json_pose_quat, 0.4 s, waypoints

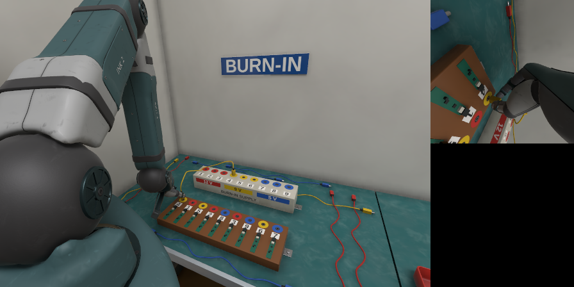R 399 305 56, 70 -7 -71, -3 99 -13, 0, tips 16 36 124, 17 57 125, 6 45 62. Base. Camera 62 -236 508, 64 66 -39, 70 -71 -6
{"arm": {"position": [0.399, 0.305, 0.056], "rotation": [0.377, -0.038, 0.924, -0.053], "gripper": 0.000, "thumb": [0.016, 0.036, 0.124], "index": [0.017, 0.057, 0.125], "middle": [0.006, 0.045, 0.062]}, "base": [0.000, 0.000, 0.000]}

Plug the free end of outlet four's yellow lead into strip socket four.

{"arm": {"position": [0.399, 0.303, 0.046], "rotation": [0.374, -0.039, 0.925, -0.054], "thumb": [0.020, 0.058, 0.114], "index": [0.021, 0.033, 0.113]}, "base": [0.000, 0.000, 0.001]}
